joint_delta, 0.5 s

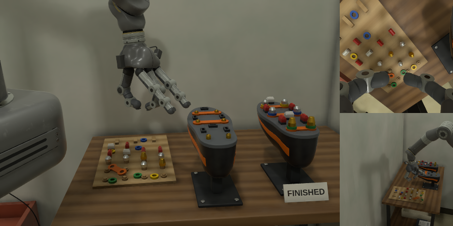R joints -26 42 -23 98 0 53 89, 614 62 165, -3 -10 -99, -25 -96 11, 22, tips 0 -24 158, 30 124 157, 0 22 161, -30 124 157. Torso joints 791. Base. Camera -159 -379 427, 86 40 -30, 41 -91 -3

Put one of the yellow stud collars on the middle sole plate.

R504595620441495404335501t500500500i500500500m500499500r500500500 B500500500
